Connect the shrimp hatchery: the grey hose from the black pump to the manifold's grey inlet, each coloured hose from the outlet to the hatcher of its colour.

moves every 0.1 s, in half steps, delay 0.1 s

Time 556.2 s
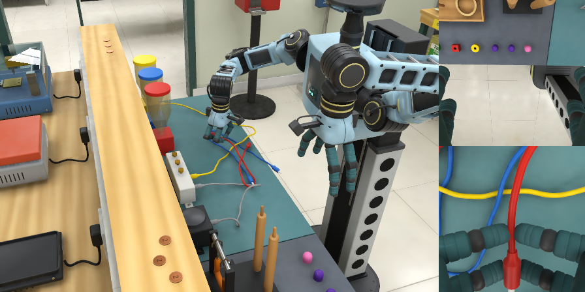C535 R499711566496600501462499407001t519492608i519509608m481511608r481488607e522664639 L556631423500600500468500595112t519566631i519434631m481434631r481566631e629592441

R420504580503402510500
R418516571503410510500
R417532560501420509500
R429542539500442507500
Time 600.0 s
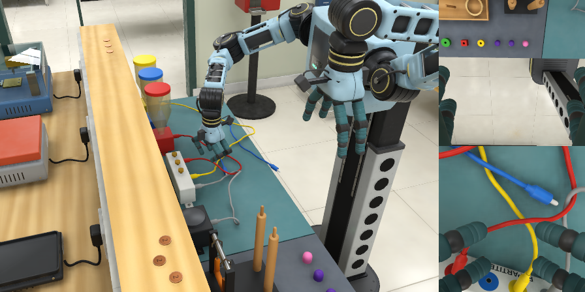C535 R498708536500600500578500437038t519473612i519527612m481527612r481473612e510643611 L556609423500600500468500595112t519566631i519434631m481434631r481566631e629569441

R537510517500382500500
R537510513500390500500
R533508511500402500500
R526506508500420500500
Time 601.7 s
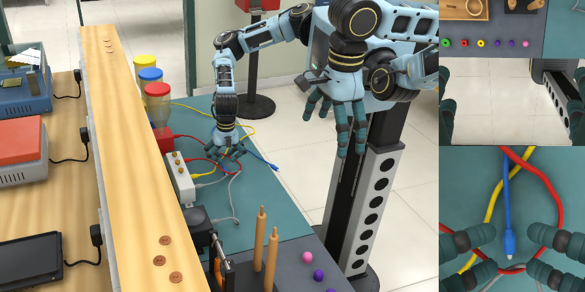C535 R508716539500600500598500519019t519482608i519517608m481518608r481482608e511644613 L556609423500600500468500595112t519566631i519434631m481434631r481566631e629569441

R499546498500502500500t500499502i500501502m500501502r500499502
R499538498498496501500i500502502r500499502
R497528500498494501500r500497503
R498522501498494501500t500499500m500502501r500498501
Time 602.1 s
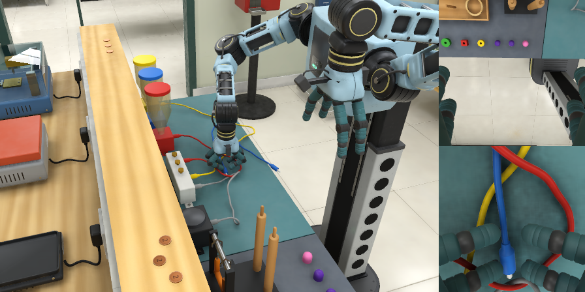C535 R508724538500600500598500519019t519482609i519517609m481517609r481483609e512647611 L556609423500600500468500595112t519566631i519434631m481434631r481566631e629569441

Rr500498501
hold
hold
hold
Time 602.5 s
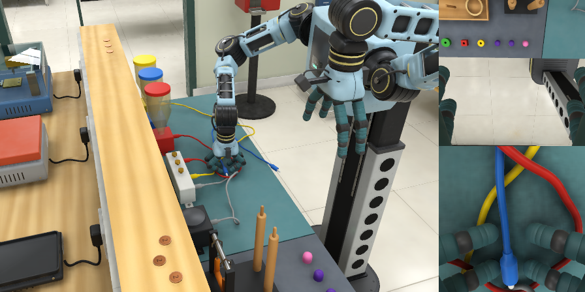C535 R508725538500600500598500520019t519482609i519518609m481518609r481482609e513647611 L556609423500600500468500595112t519566631i519434631m481434631r481566631e629569441

Rt500504501i500495501m500495501r500504501
Rm500495500r500505500
R501504502t500505500
Rt500505500i500495500m500495500r500505500
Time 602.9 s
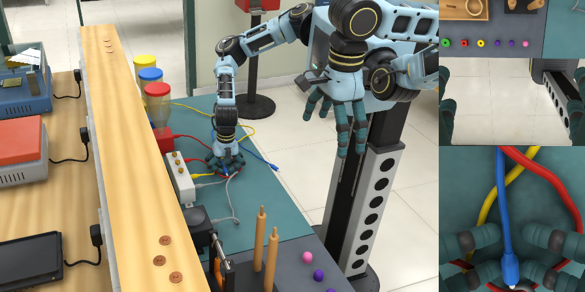C535 R507725538500600500598500520012t519486609i519514609m481514609r481485609e513647611 L556609423500600500468500595112t519566631i519434631m481434631r481566631e629569441

Rt500505500i500495500m500501500r500499500
Rt500505500i500495500m500501500r500499500
Rt500505500i500495500
Rt500505500i500495500
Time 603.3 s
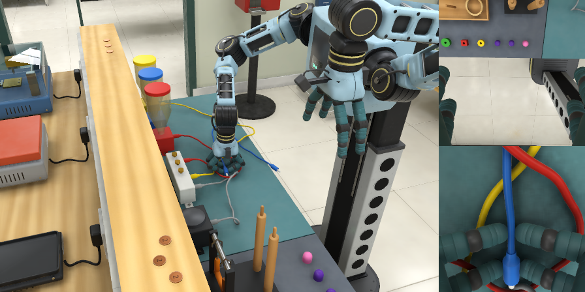C535 R507725538500600500598501520003t519491609i519510609m481514609r481484609e513647611 L556609423500600500468500595112t519566631i519434631m481434631r481566631e629569441

Rt500503498i500495497m500494497r500506497
Rt500510492i500485488m500484489r500516489
Rt500515485i500478477m500478479r500522480
Rt500516484i500477475m500478478r500522478
